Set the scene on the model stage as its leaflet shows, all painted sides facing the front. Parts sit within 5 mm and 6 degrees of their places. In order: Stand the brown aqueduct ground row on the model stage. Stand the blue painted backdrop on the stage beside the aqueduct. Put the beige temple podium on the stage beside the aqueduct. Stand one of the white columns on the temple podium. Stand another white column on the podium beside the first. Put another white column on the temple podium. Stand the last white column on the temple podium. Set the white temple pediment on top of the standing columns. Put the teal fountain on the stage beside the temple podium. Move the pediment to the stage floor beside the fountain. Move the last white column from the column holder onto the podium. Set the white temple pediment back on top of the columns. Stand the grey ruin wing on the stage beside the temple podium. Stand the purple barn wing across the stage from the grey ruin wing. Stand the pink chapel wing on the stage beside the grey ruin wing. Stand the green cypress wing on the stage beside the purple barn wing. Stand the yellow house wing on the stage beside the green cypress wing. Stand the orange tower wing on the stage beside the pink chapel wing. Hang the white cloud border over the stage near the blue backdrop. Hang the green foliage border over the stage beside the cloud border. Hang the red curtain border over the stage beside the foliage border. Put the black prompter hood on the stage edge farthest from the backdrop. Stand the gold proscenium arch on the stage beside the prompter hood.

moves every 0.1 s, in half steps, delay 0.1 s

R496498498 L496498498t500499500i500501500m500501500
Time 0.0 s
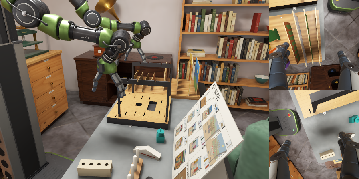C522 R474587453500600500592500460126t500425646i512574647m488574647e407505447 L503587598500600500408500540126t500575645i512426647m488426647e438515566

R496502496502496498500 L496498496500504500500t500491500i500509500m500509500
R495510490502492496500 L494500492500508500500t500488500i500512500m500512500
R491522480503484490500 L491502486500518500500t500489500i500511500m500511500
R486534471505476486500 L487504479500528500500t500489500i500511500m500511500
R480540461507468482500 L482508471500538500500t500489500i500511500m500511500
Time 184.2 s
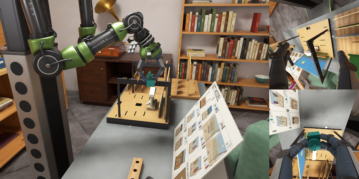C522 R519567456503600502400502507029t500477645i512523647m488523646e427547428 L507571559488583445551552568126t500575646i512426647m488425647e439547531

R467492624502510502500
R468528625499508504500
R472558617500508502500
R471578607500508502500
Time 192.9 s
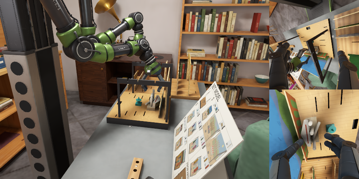C522 R528604504500600500403499525055t500463646i512535647m488535647e447539451 L507571560488583445551553568126t500575646i512426647m488425647e439547531

Rt500512500i500488500m500488500
Rt500513500i500488500m500488500
Rt500513500i500487500m500488500
Rt500503499i500498499m500498499
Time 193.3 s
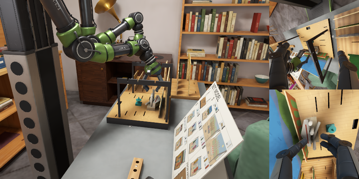C522 R528604504500600500403499525028t500477646i512523647m488522647e447539451 L507571560488583445551553568126t500575646i512426647m488425647e439547531

Rt500507497i500494498m500494498
Rt500502500i500498500m500498500
Rt500507498i500494499m500495499
Rt500510497i500492498m500493498
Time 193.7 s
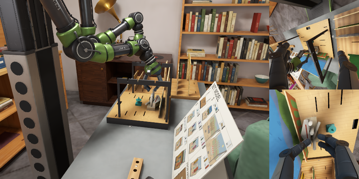C522 R528604504500600500403499525016t500484645i512517646m488517646e447539451 L507571560488583445551553568126t500575646i512426647m488425647e439547531

Rt500501501i500498501m500499501
Rt500499501i500500501m500500501
Rt500504499i500496499m500496499
Rt500500501i500499500m500499500
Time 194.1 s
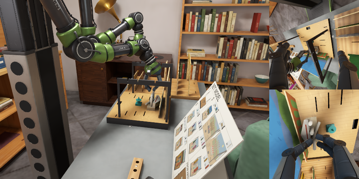C522 R528604504500600500403499525009t500487644i512513646m488514646e447539451 L507571560488583445551553568126t500575646i512426647m488425647e439547531

Rt500504499i500496499m500497499
R498486500t500495502i500503501m500502501
R496476499
R482476499502498498500i500503501m500502501
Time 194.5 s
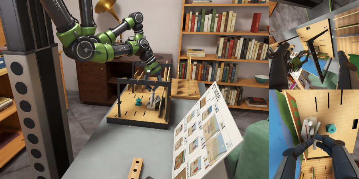C522 R528603504499600500403499525006t500488644i512511646m488512645e447539451 L507571560488583445551553568126t500575646i512426647m488425647e439547531

R464488500503496496500m500501501
R435506504505494495500
R412520509505494493500
R391534513503494492500
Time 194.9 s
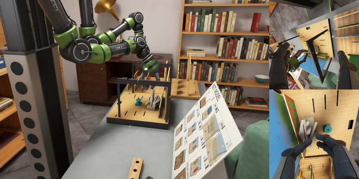C522 R521602505502600502403501523011t500486645i512513646m488513647e440542446 L507571560488583445551553568126t500575646i512426647m488425647e439547531

R382544518501494494500
R385552523498496498500
R395558526496498499500
R419560524494500501500
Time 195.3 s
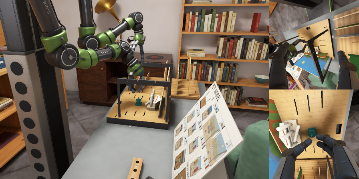C522 R502609508505600502402504520011t500486645i512513646m488513647e430545441 L507571559488583445551553568126t500575646i512426647m488425647e439547531

R443560517493502503500
R468550509
R486540502
R494524499
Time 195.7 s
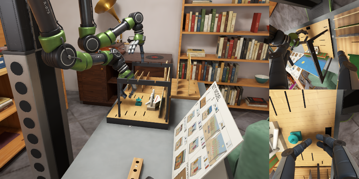C522 R493620511504600499402504521011t500486645i512513646m488513647e430544444 L507571560488583445551553568126t500575646i512426647m488425647e439547531

hold
hold
hold
R500486490502502500500t500496500i500505500m500504500
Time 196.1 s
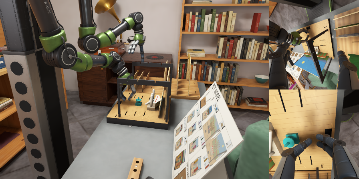C522 R492622511504600499402504521011t500486645i512513646m488513647e430544444 L507571559488583445551553568126t500575646i512426647m488425647e439547531

R499470480502506500500t500487500i500513500m500513500
R502448464506514501500t500480500i500521500m500521500
R501428452508520501500t500475500i500525500m500526500
R505410440510526504500t500473500i500527500m500527500
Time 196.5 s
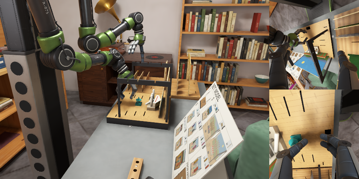C522 R493614507503600502404503527048t500467646i512532647m488532647e428546439 L507571560488583445551553568126t500575646i512426647m488425647e439547531

R506398432510528504500t500472500i500528500m500528500
R503394430510530504500t500474500i500525500m500528500
R499396429508528503500t500478500i500520500m500523499
R498408437508524501500t500486499i500515499
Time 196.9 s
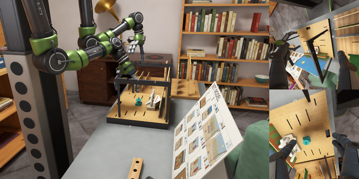C522 R494597495502600508410499543113t500434646i512563647m488566647e423547431 L507571559488583445551553568126t500575646i512426647m488425647e439547531

R496422447506520501500
R496442461504516501500
R496460473502512500500t500499500m500501500
R496478485
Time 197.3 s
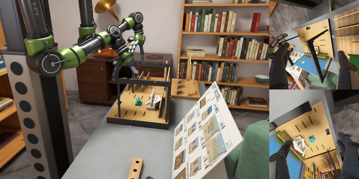C522 R494585488503599511415497552126t500427645i512571646m488572647e421547428 L507571559488583445551553568126t500575646i512426647m488425647e439547532

hold
hold
hold
hold
B498506500
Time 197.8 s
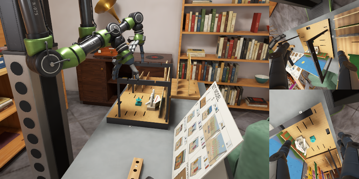C522 R494584487503599511415497553126t500427646i512571646m488572647e421547427 L507571559488583445551553568126t500575646i512426647m488425647e439547531

B493516500
B488529500
B483539501
B479549501
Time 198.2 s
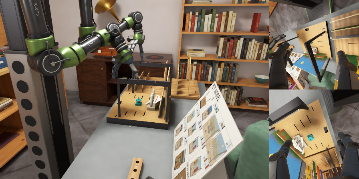C522 R491584496503599511415496553126t500427646i512571646m488572647e419547438 L505571569488583446551552569126t500575646i512426647m488425647e437547542

B476555501
B475560501
B475561501
B476559500
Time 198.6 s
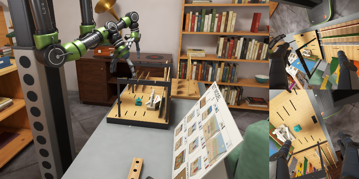C522 R486584524503599510415497553126t500427646i512571646m488572647e414547464 L500571596489583445550553569126t500575646i512426647m488425647e432547568

B477555500
B479549501
B483541501
B487530501
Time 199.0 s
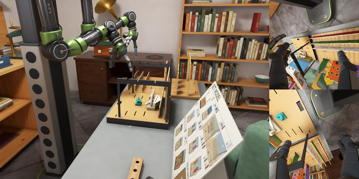C522 R482584546503599510415497553126t500427646i512571646m488572647e410547485 L495572619489583445550553568126t500575646i512426647m488425647e427547590

B492518500
hold
hold
hold
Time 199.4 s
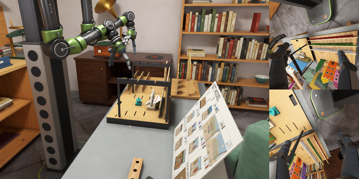C522 R481584550503599510415497553126t500427646i512571646m488572647e408547490 L494571623489583445550553569126t500575646i512426647m488425647e426547594

hold
hold
hold
hold
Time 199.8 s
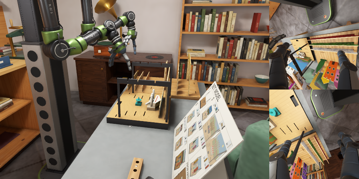C522 R481584550503599511415497553126t500427646i512571646m488572647e409547490 L494571623489583445550553569126t500575646i512426647m488425647e426547594

hold
hold
R506502487502506500500
R516504476504512503500
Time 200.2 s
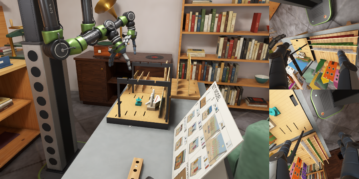C522 R481584550503599511415497553126t500427646i512571646m488572647e409547490 L494571623489583445550552569126t500575646i512426647m488425647e426547595

R533508459507522507500
R548512443509528509500
R559518424513536510500
R565520411513540510500
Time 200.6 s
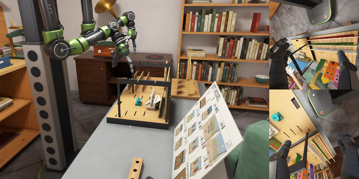C522 R489587541500599515425489565126t500427646i512571646m488572647e410547491 L494571623489583445550553569126t500575646i512426647m488425647e426547595

R565524401515544510500
R563524397517544509500
R560526394519544507500
R558526392519542507500
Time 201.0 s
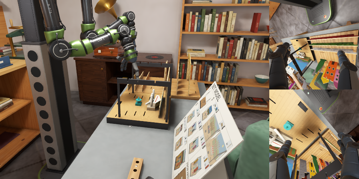C522 R500591525499597526445478580126t500427646i512571646m488572647e413547490 L494571623489583445550553569126t500575646i512426647m488425647e426547594

R558528394515544508500
R561528400513544510500
R562528415506544511500
R564528431500544512500
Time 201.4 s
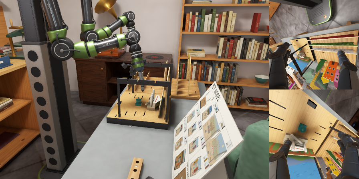C522 R511596507501594535469467589126t500427646i512571646m488572647e420546490 L494571623489583445550552569126t500575646i512426647m488425647e426547594

R560524453490544515500
R557522473484542514500
R555518489478540513500
R553518500474538510500
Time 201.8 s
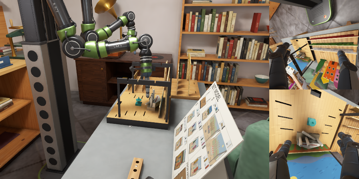C522 R521601501501596528496472596126t500427646i512571646m488572647e434543491 L494571623489583445550552569126t500575646i512426647m488425647e426547594

R550516506472538510500
R547516512470536507500
R539512510473532504500
R533510511475526502500
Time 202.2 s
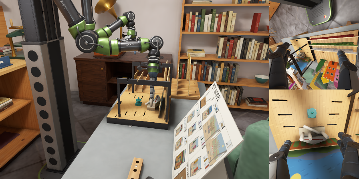C522 R530604502500599511518489598126t500427646i512571646m488572647e449537496 L494571623489583445550552569126t500575646i512426647m488425647e426547594

R523506508482520501500
R515504506488514500500
hold
hold
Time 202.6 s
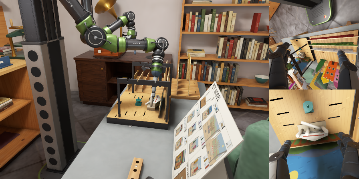C522 R533605503500600502528498596126t500427646i512571646m488572647e455533499 L494571623489583445550553569126t500575646i512426647m488425647e426547594

hold
hold
R498502498
R500506498
R501510496498502498500
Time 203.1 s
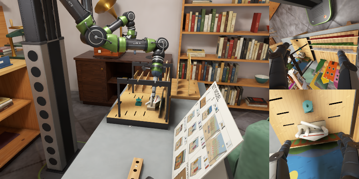C522 R533605503500600502528498596126t500427646i512571646m488572647e455532499 L494571623489583445550553569126t500575646i512426647m488425647e426547594

R501512496
R500512498
R500512498
R498514498
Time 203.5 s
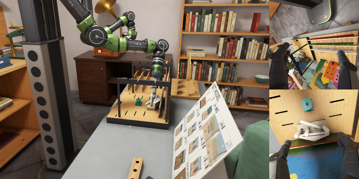C522 R534608503501600501528498596126t500427646i512571646m488572647e456532500 L494571623489583445550553569126t500575646i512426647m488425647e426547594

R498514498
R498514500
R498512500
R498512500
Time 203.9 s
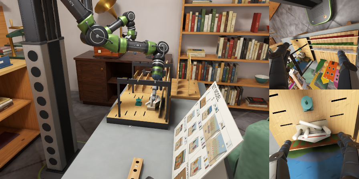C522 R534610503501600501528498596126t500427646i512571646m488572647e457531500 L494571623489583445550553569126t500575646i512426647m488425647e426547594

R498512500
R498510498
R498510498
R496512497
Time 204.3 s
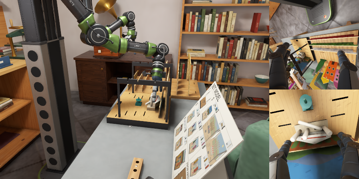C522 R534613503501600501528498596126t500427646i512571646m488572647e458531500 L494571623489583445550553569126t500575646i512426647m488425647e426547594

R498512500
R496512499498500500500
R498512500
R498512500
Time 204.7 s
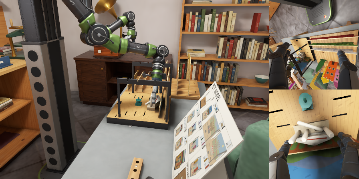C522 R534615503501600501528499596126t500427646i512571646m488572647e459530500 L494571623489583445550553569126t500575646i512426647m488425647e426547594

R498512500
R498510500
R496510497
R498510498
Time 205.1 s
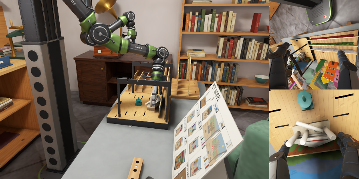C522 R534617503501600501528499596126t500427646i512571646m488572647e460529501 L494571623489583445550553569126t500575646i512426647m488425647e426547594

R496512497
R498512500
R496512499
R498508500
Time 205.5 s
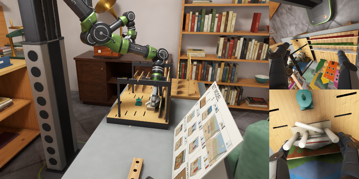C522 R534619503501600501529499596126t500427646i512571646m488572647e462528501 L494571623489583445550553569126t500575646i512426647m488425647e426547594

hold
hold
hold
R496500497500498498500t500503500i500496500m500497500
R494500497t500512500i500488500m500488500
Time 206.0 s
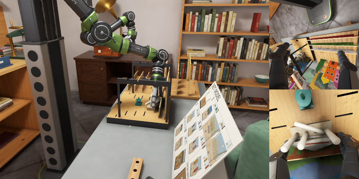C522 R534620503502600501528499596126t500428646i512571647m488571647e462528501 L494571623489583445550553569126t500575646i512426647m488425647e426547594

Ri500488500m500488500
Rt500511500i500490500m500489500
Rt500501501i500498501m500501501
Rt500507502i500493502m500498501
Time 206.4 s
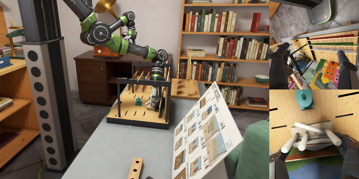C522 R534620503502600501528499596108t500437645i512562646m488560647e461529501 L494571623489583445550553569126t500575646i512426647m488425647e426547594

Rt500514503i500488503m500492502
Rt500515502i500487502m500490501
Rt500516501i500485501m500489501
Ri500484501
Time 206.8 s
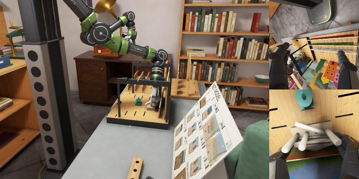C522 R534620503502600501528499596104t500439646i512563647m488559648e461529501 L494571623489583445550553569126t500575646i512426647m488425647e426547594

Ri500483502
Rt500514502i500482502
R498496500
R498492500
R496488499
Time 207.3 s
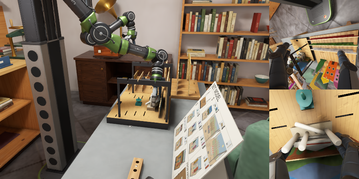C522 R534620503502600501528499596104t500439646i512562646m488558648e461529501 L494571623489583445550553569126t500575646i512426647m488425647e426547594

R496484497
R496484497
R498482498
R498480500500496500500
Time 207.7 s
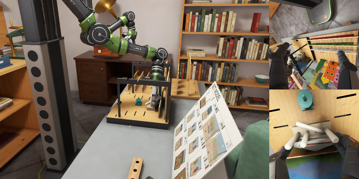C522 R534618503502600501528499596104t500439646i512562646m488558648e459530500 L494571623489583445550553569126t500575646i512426647m488425647e426547594

R498476500500494500500
R498474500500492500500
R496470497500492500500
R498468498
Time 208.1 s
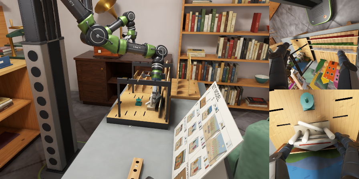C522 R534613503502600501524499597104t500439646i512562646m488558648e456532500 L494571623489583445550553569126t500575646i512426647m488425647e426547594

R498466498
R498464498
R498460498
R498458500
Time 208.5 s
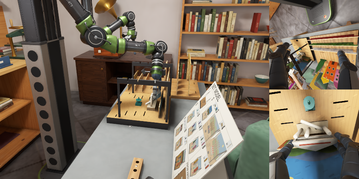C522 R534607503502600501523499597104t500439646i512562646m488558648e454533499 L494571623489583445550553569126t500575646i512426647m488425647e426547594

R498458500
R496464499
R498472498
R496482497
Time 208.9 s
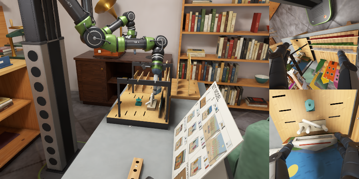C522 R534601503502600501522499597104t500439646i512562646m488558648e453534499 L494571623489583445550553569126t500575646i512426647m488425647e426547594

hold
hold
hold
R487494492506496499500
R474492484510494500500
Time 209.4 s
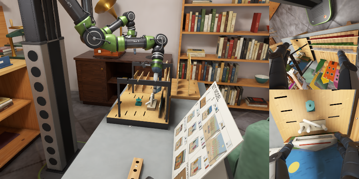C522 R534600503502600501522499597104t500439646i512562646m488558648e453534499 L494571623489583445550553569126t500575646i512426647m488425647e426547594

R450488470518490499500
R431490461523486498500
R408496457527480494500
R394506465526474492500
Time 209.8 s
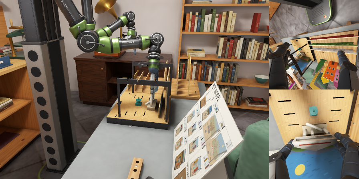C522 R525599498502599512516488598104t500439646i512562646m488558648e439541493 L494571623489583445550553569126t500575646i512426647m488425647e426547594

R386520492516470490500
R387532522502470488500
R395542550490472488500
R402548567480472489500
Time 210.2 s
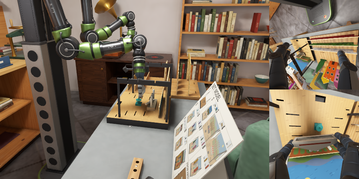C522 R507602498506598520498480598104t500439646i512562646m488558648e416547489 L494571623489583445550552569126t500575646i512426647m488425647e426547594

R412556571475474492500
R420562568475476492500
R441568551479480495500
R462568532486486496500
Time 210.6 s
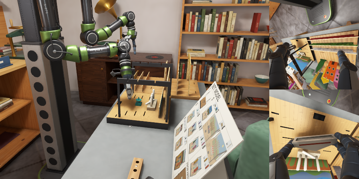C522 R492612510509599507482495598104t500439646i512562646m488558648e405547487 L494571623489583445550553569126t500575646i512426647m488425647e426547595

R481558515492492499500
R493542505
R498522502
hold
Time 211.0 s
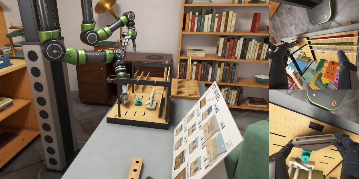C522 R489622512510600502478500597104t500439646i512562646m488558648e406547488 L494571623489583445550552569126t500575646i512426647m488425647e426547595

R496502499
hold
hold
hold
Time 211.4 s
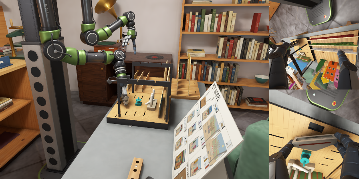C522 R489622512509600502478500597104t500439646i512562646m488558648e406547488 L494571623489583445550553569126t500575646i512426647m488425647e426547594

R498502498
R498506500500502500500
R498508500
R498508500
R498508500
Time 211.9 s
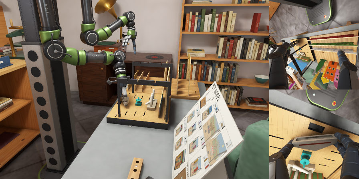C522 R489624512509600502478500598104t500439646i512562646m488558648e407547488 L494571623489583445550553569126t500575646i512426647m488425647e426547595

R498508500
R498506500
R498506500
hold
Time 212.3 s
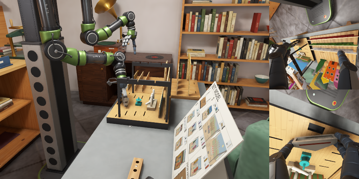C522 R489625512509600502478500598104t500439646i512562646m488558647e407547488 L494571623489583445550553569126t500575646i512426647m488425647e426547594

R498498500m500493501
hold
hold
hold
